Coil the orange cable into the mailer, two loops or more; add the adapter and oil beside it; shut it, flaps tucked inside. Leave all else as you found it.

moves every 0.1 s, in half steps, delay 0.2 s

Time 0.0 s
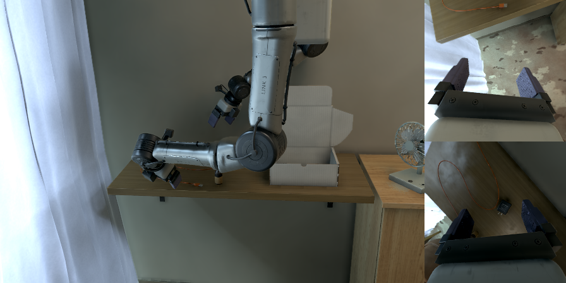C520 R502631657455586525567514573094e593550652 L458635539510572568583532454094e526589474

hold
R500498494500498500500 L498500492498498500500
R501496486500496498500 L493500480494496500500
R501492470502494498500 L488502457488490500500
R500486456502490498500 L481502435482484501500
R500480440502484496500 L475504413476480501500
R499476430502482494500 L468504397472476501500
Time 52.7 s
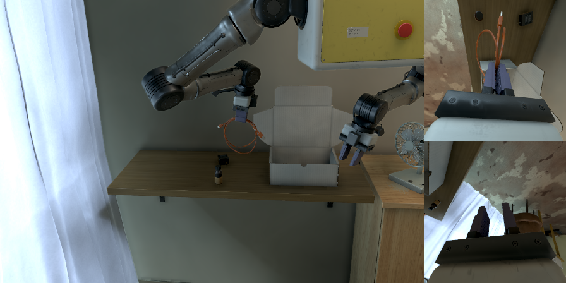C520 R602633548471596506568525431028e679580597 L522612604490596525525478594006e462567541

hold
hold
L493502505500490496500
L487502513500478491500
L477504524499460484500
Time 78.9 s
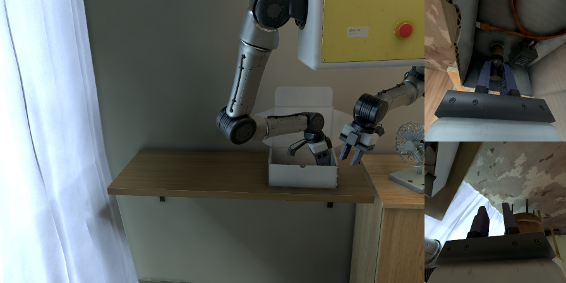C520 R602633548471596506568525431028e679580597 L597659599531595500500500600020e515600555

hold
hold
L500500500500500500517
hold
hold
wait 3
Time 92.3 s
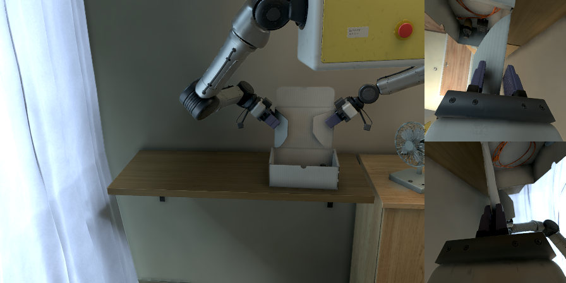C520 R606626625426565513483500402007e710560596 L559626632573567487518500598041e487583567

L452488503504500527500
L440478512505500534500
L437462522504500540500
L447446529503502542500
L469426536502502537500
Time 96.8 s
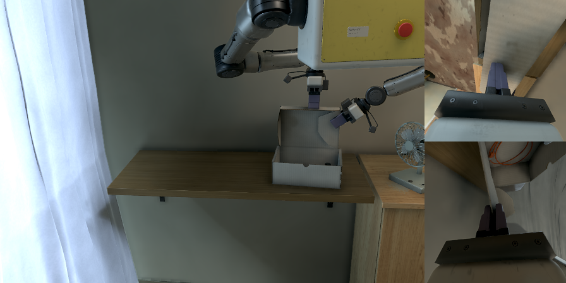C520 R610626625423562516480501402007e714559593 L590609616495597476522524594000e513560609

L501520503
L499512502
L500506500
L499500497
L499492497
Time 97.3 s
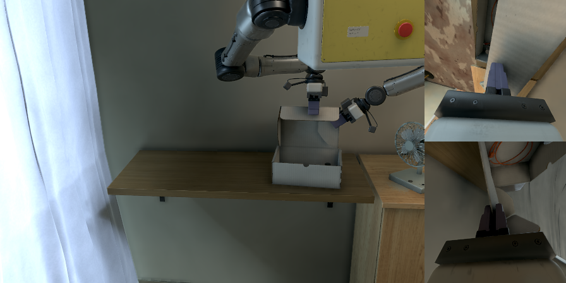C520 R610626625423562516481501402007e714559593 L590614616495597477522524595000e513562608

L499480497
L498466499
L501456503
L501450507
L503452508
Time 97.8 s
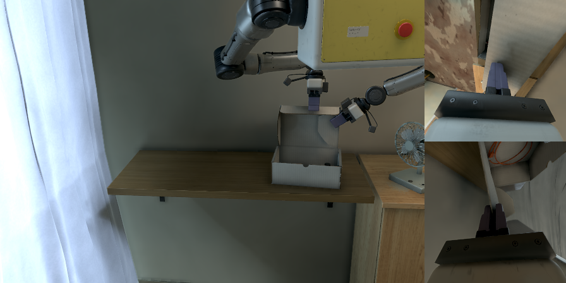C520 R610626625422561516480501402007e714558593 L590608615495597476522524594000e512561608

L501458507
L500470504
R500500500500500500540 L499480502
R500500500500500500540
R500500500500500500540
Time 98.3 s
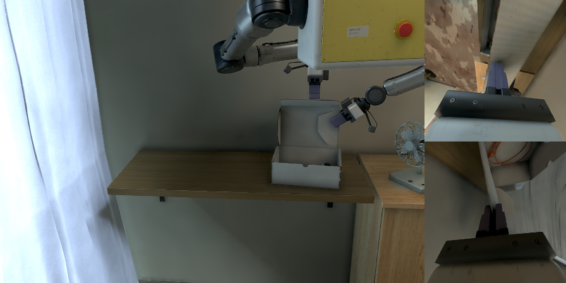C520 R610626625422561516480501402007e714559593 L590598617495597476522524594000e512556611

R500500500500500500540
R500500500500500500540
R500500500500500500538
hold
hold
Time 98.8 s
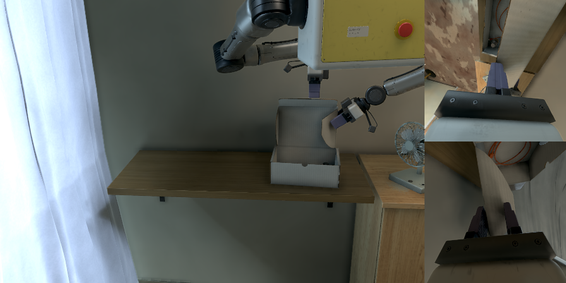C520 R610626625422561516480501402038e714559593 L590598617495597476522524594000e512556611

hold
hold
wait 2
R501500498499500497500
R504500497498500495500 L499498502
R506500496496502489500 L497498505
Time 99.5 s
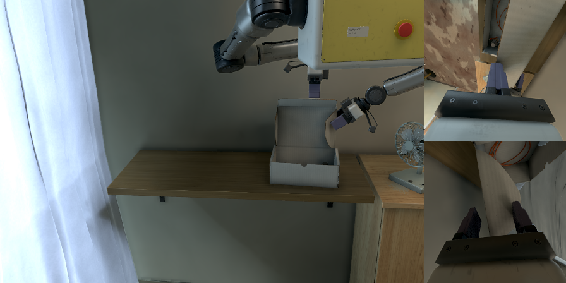C520 R610626625422561516480501402063e714559593 L590598617495597476522524594000e512556611

R511498496497502483500 L496500507
R516496495495504479500 L496500509
R524496492494504477500 L496500509
R536492491494502472500 L496500512
R547488492493500470500 L495500511500498500500
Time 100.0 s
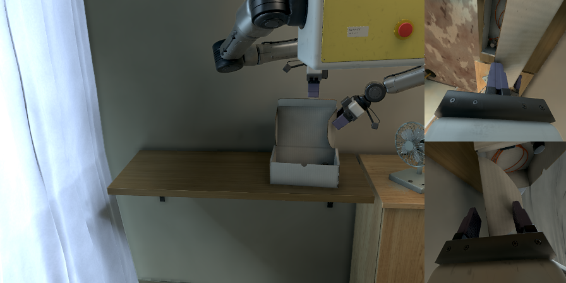C520 R612625624430570516479500402062e715559591 L589597618495597476522524594000e512555611

R555484494493500470500 L496500509
R555484494492500471500 L496500507
R545486496494500477500 L497500505
R530490497496500482500
R514494498
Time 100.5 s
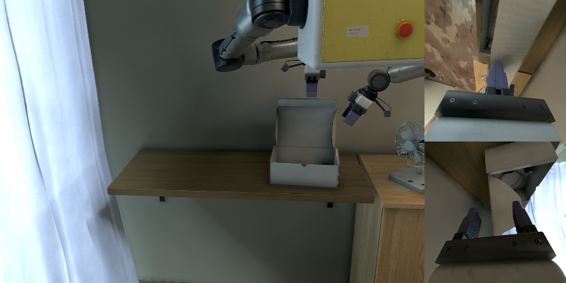C520 R624622622450586512478500403062e719553591 L588597620495597476521524595000e511555611

hold
L500500500
hold
hold
R500504509503492495531 L498506495
R499510520504482488500 L497512487
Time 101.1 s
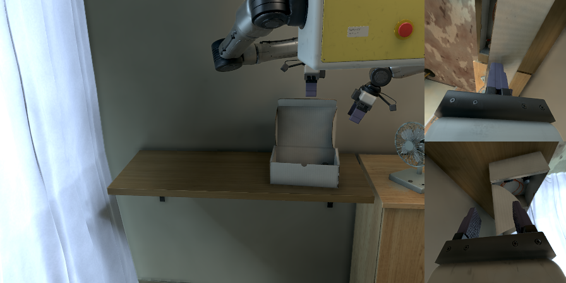C520 R628621622457590510477500403062e721550592 L588597621495597476521524595000e511555611

R494518535505468480500 L496522478
R487526543506454474500 L493530470e488512489
R476538548507442468500 L489536456
R464546549507432463500 L488540449
R450550542505428467500 L486540444
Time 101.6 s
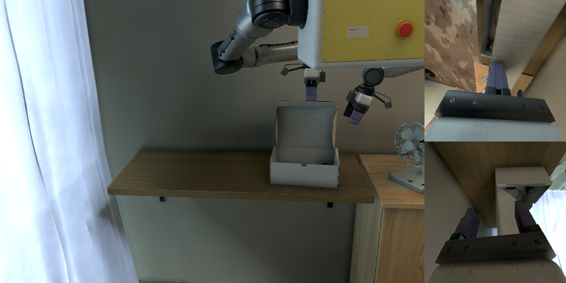C520 R627624628467594505499505400075e714549600 L587601617495597476521524595000e510557610

R440550535504428470500 L488540445
R431550526502428479500e379510549 L487542446
R424550522500430487500 L489546447
R419548518501430494500 L487550451
R419548515501432498500 L489552454
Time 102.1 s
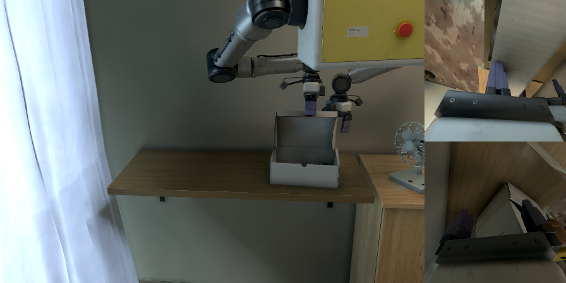C520 R614637638493600497558502419093e685551616 L584611604495597476521524595000e505563604

R422550512500436500500 L490556457
R429550511500444500500 L492556462
R445550503502458501500 L492558467503500499500
R462550499502470501500 L495558475505500498500
R480544495502482501500 L497552483513500497500
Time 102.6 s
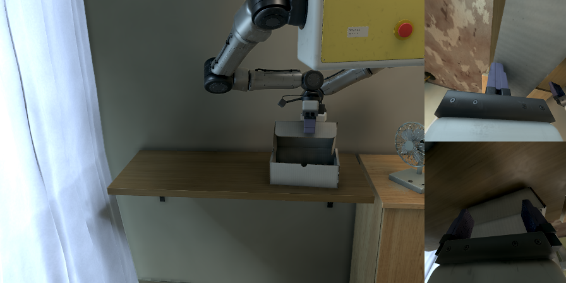C520 R594650642498600494593499464093e658558618 L581625592495597476521524595000e503571597

R490534493 L499544493518500496500
R497522492 L500536504526500493500
R498512490 L503530513530500493500
R499506493 L505524521533500492500
R499504493 L508520524530500493500
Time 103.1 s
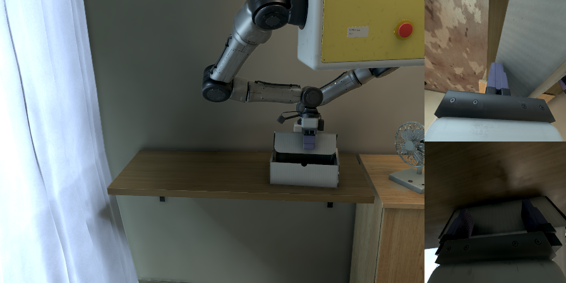C520 R589660640499600494597500478093e648565613 L580638589499600492522508597000e501576590

L506520523523500494500
L504522520515500496500
L501526512510500498500
L501530503
L499530497
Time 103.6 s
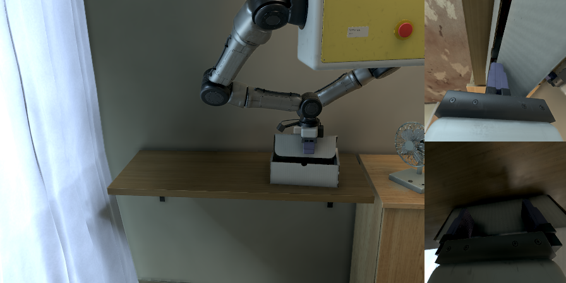C520 R588660640499600495598500478093e648566613 L582643594504599511522488597000e501578588

L499524497
L499518497
L499512497
hold
hold
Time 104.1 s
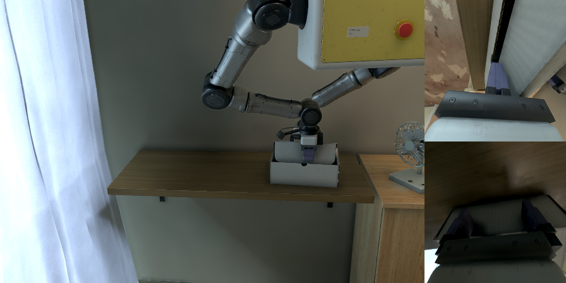C520 R588660640499600495598500478093e648566613 L582649593504599513522486597000e502580586

hold
L499502497
L498502495
L496504487497500501500
L496504482
L494510477495500502500
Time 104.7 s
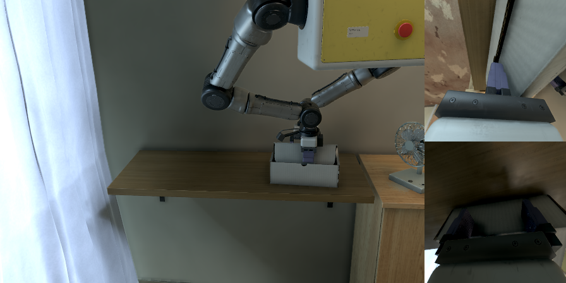C520 R588660640499600495598500478093e648566613 L581650592504599513522486597000e501580585

L494516477495500502500
L496526478493500501500e503504495
L497534483
L498542490496500500500
L500546496
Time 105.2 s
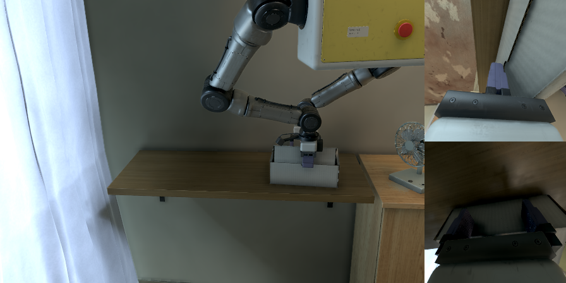C520 R588660639499600495597500478093e648566613 L580654587503600509522491597000e501582583

L500544500497500501500
L500540500497500501500
L500532500497500501500
L500526500
L500520500
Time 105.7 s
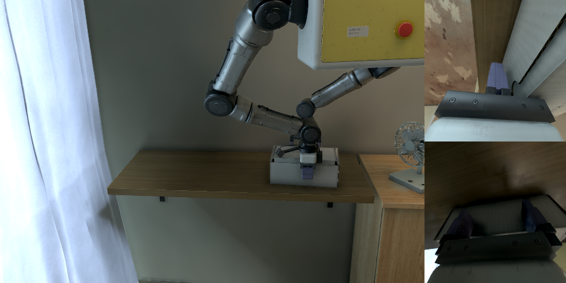C520 R588660639499600495597500478093e648566613 L580665586502600506522493597000e504585581

L500514500498500499500
hold
L500504500
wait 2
R501490503 L499496497
R504478506e509480513 L499486497
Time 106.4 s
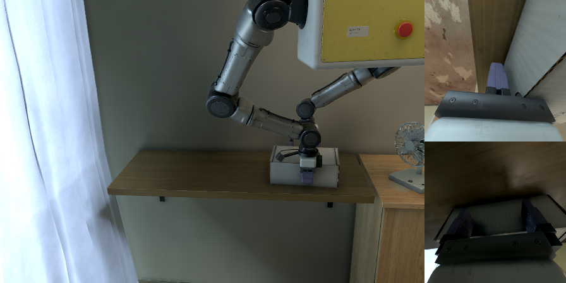C520 R588660639499600495597500478093e648566613 L580668586502600506522494597000e506586580

R512458508 L498470499
R519444507 L495452502
R528430503500502500500 L490436502
R536424496498504499500 L483424503
R546428489498510499500 L470418505e457462519
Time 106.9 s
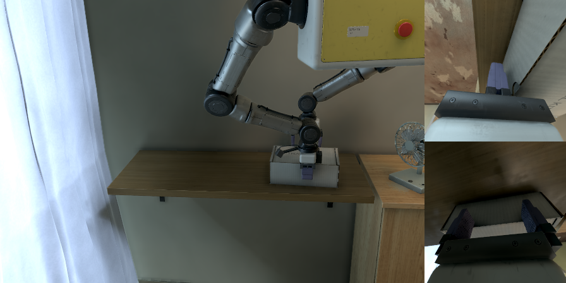C520 R590653640499600495597500478093e653560617 L579663586502600505522494597000e503584581

R553438484498516499500 L458418508499500502540
R557450480500524500500e575462506 L442426504499500502540
R559458476500530500500e573466501 L430434501500500500540
R560464474500532500500 L419442497500500500540
R560466474498532499500 L414448497500500500540
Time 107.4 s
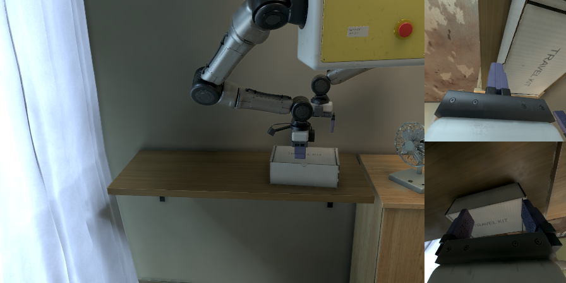C520 R602636638498600495594500467093e671549621 L571643587502600505522495597000e491574584

R556468479498530499500 L420454495500500500540
R547472481498526499500 L430462496500500500540
R534480486500518500500 L450474497499500502540
R522488491500512500500 L467484499499500502540
R511494496 L487492500500500500540
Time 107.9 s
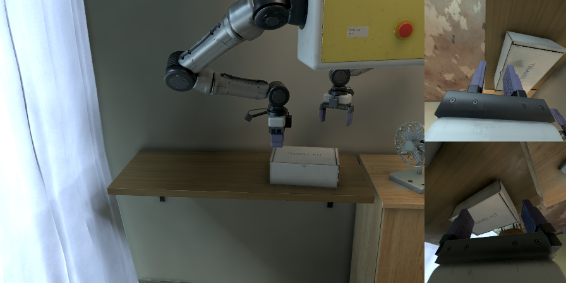C520 R616627632497600495582500443093e689543618 L551629586502600506522494597040e472560577

L496496500500500500536
R500500500 L500500500
hold
hold
hold
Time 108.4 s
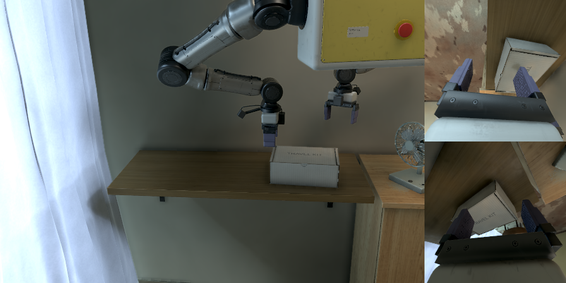C520 R619625631497600496579500439093e692542617 L547627586502600505522495597085e468557575

hold
hold
hold
hold
hold
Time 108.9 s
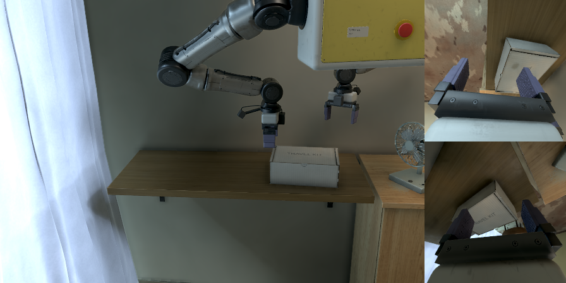C520 R620625631497600495579500439093e692542617 L547627586502600505522495597094e468557575

hold
hold
hold
hold
hold
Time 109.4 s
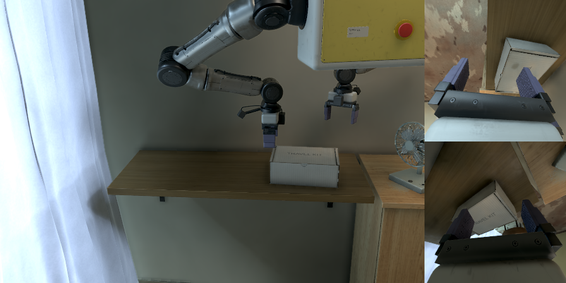C520 R620625631497600495579500439093e692542617 L547627586502600505522495597094e468557575

done
